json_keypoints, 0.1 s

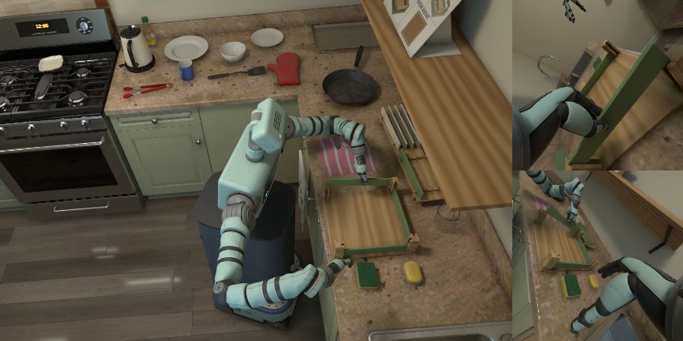R 450 -353 1142, 11 19 -98, 51 83 22, 81, tips 13 -10 103, 18 89 104, 3 90 105. L 443 151 1024, 16 -2 -99, -43 90 -9, 1, tips 12 -32 104, 18 -45 106, 1 -46 105. Base. Camera 508 -1023 2421, -27 60 -76, 94 34 -7
{"right": {"points": [436.0, -376.0, 1259.3, 424.0, -395.0, 1131.1, 475.2, -311.3, 1153.4], "thumb": [12.7, -10.5, 103.3], "index": [17.8, 89.2, 104.2], "middle": [3.4, 89.7, 105.2]}, "left": {"points": [424.1, 152.8, 1142.9, 438.8, 160.2, 1023.6, 447.9, 141.0, 1025.4], "thumb": [12.0, -31.5, 104.1], "index": [17.7, -44.7, 105.8], "middle": [1.5, -46.3, 105.2]}, "base": [0.0, 0.0, 0.000]}

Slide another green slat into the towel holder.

{"right": {"points": [436.1, -376.0, 1259.2, 424.1, -395.2, 1131.0, 475.2, -311.4, 1153.2], "thumb": [12.6, -10.3, 103.3], "index": [17.8, 89.0, 104.3], "middle": [3.4, 89.6, 105.3]}, "left": {"points": [417.4, 150.6, 1149.1, 438.7, 159.5, 1030.9, 447.2, 141.5, 1032.8], "thumb": [20.2, -69.8, 79.0], "index": [14.7, -15.4, 87.7], "middle": [4.6, -30.9, 95.8]}, "base": [0.0, 0.1, 0.000]}
